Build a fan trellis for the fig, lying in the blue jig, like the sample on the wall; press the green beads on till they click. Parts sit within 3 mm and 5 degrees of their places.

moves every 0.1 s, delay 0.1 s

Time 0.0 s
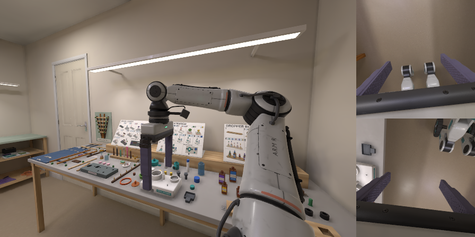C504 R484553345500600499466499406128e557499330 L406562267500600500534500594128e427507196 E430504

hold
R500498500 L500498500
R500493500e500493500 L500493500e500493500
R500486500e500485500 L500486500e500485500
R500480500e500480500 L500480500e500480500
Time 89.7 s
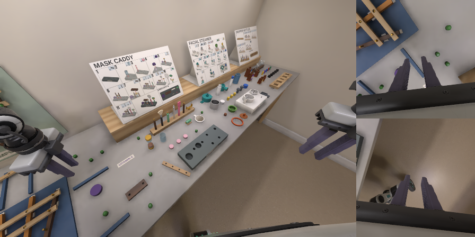C545 R607589300500600500586500449030e638530231 L398616297500600500477500597030e365533231 E493545

B491500499
B497500490
B501500476
B501500467
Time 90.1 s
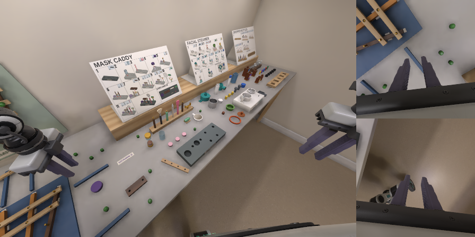C545 R607589300500600500586500449030e638530232 L398616297500600501477499597030e365533232 E493545

R501500499 L501499500 B500500470
B500500484
R499500500 L499500500
R499500501
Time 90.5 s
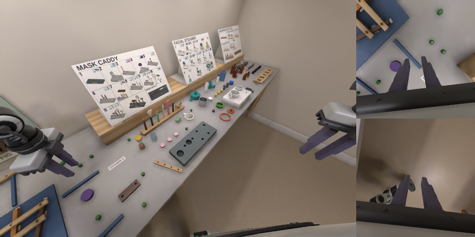C545 R607589300500600500586500449030e638530232 L398616297500600500477500597030e365533232 E493545

hold
hold
hold
hold
L492498495
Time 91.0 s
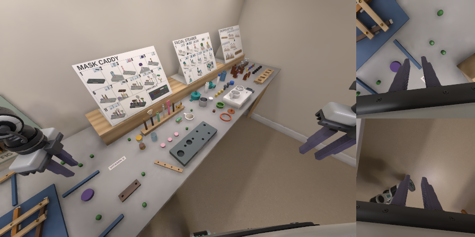C545 R607589300500600500586500449030e638530232 L398616298500600501477499597030e365533232 E493545

L481496491500498500500
L466497488501493499500
L453499487502489499500
L447500489502487499500
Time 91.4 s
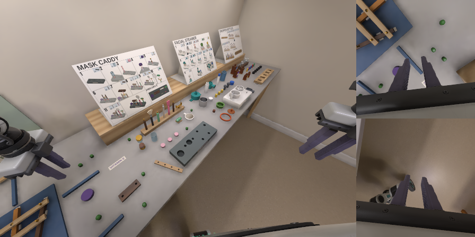C545 R607589300500600500586500449030e638530232 L384615293501600502468498595030e363536220 E493545

L446500491501485498500
L446500492501485498500
L445500493502485499500
L445500494502485499500
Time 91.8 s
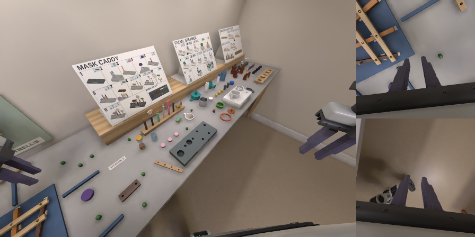C545 R607589300500600500586500449030e638530232 L363615289503600504450498586030e364537211 E493545

L445500494502485498500
L446501495501485498500
L446501495501485498500
L445502495501485498500
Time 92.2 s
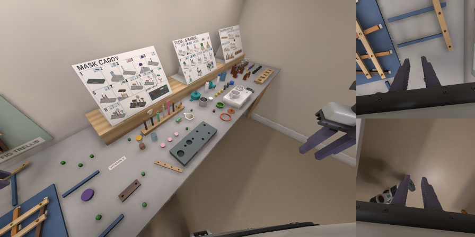C545 R607589300500600500586500449030e638530232 L339615287506600508431499573030e364537214 E493545

L446504495502485499500
Re499500500 L453508496501488499500e500496529
L459511497500491499500
L466513500501493500500
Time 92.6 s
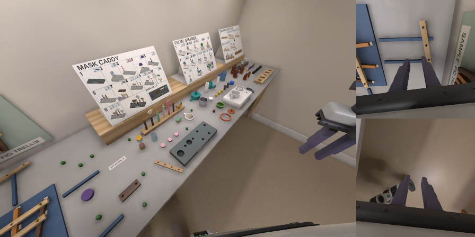C545 R607590300500600500586500449030e638530232 L316618284509599511417501556030e364536227 E493545

L481521501
L493521502
L499512502
hold
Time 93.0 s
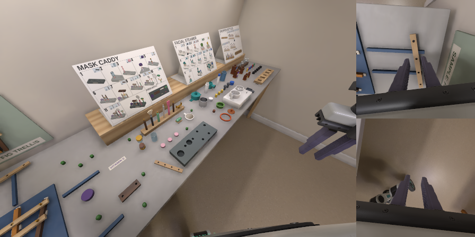C545 R607590300500600500586500449030e638530232 L311626285508599512416500554030e365540235 E493545

L500500500
hold
hold
L500507501
